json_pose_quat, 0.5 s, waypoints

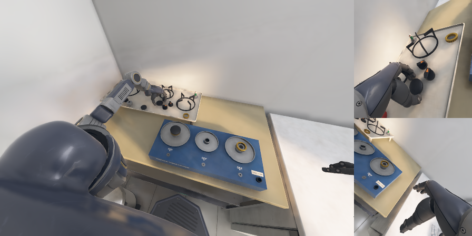R 368 -349 225, 0 0 -100, 94 34 0, 96, tips 15 -12 123, 21 106 124, 4 106 125, -13 107 122, -28 104 102. L 561 413 80, 2 -1 -100, -89 46 -2, 49, tips 15 -15 124, 24 -79 125, 6 -78 126, -10 -40 66, -22 -39 60. Base. Head 28 50. Camera 101 37 611, 57 30 -77, 47 -88 0
{"right": {"position": [0.368, -0.349, 0.225], "rotation": [0.001, 0.573, 0.819, -0.002], "gripper": 0.096, "thumb": [0.015, -0.012, 0.123], "index": [0.021, 0.106, 0.124], "middle": [0.004, 0.106, 0.125], "ring": [-0.013, 0.107, 0.122], "little": [-0.028, 0.104, 0.102]}, "left": {"position": [0.561, 0.413, 0.080], "rotation": [0.006, -0.517, 0.856, -0.010], "gripper": 0.049, "thumb": [0.015, -0.015, 0.124], "index": [0.024, -0.079, 0.125], "middle": [0.006, -0.078, 0.126], "ring": [-0.010, -0.040, 0.066], "little": [-0.022, -0.039, 0.060]}, "base": [0.000, 0.000, 0.000], "head": [0.490, 0.873]}

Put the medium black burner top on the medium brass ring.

{"left": {"position": [0.561, 0.413, 0.076], "rotation": [0.007, -0.518, 0.856, -0.011], "gripper": 0.028, "thumb": [0.015, -0.020, 0.124], "index": [0.024, -0.073, 0.125], "middle": [0.006, -0.072, 0.125], "little": [-0.021, -0.039, 0.060]}, "head": [0.487, 0.873]}
